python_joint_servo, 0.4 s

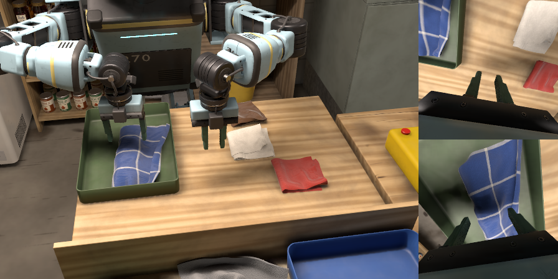R joints 133 29 -100 113 99 -81 89, 443 -85 77, 1 3 -100, 12 99 3, 84. L joints 129 26 -90 80 98 -95 54, 579 141 132, -1 -1 -100, 0 100 -1, 30. Torso joints 367. Base. Camera 1440 21 832, -78 10 -62, 14 99 -1
right.servo_j([2.324, 0.510, -1.751, 1.970, 1.727, -1.406, 1.554])
right.gripper.move(0.084)
left.servo_j([2.258, 0.459, -1.579, 1.403, 1.717, -1.660, 0.945])
left.gripper.move(0.030)
torso.move(0.367)
base.move(0.000, 0.000, 0.000)

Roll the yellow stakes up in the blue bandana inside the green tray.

right.servo_j([2.318, 0.511, -1.755, 1.965, 1.720, -1.403, 1.550])
left.servo_j([2.258, 0.459, -1.580, 1.401, 1.716, -1.660, 0.944])
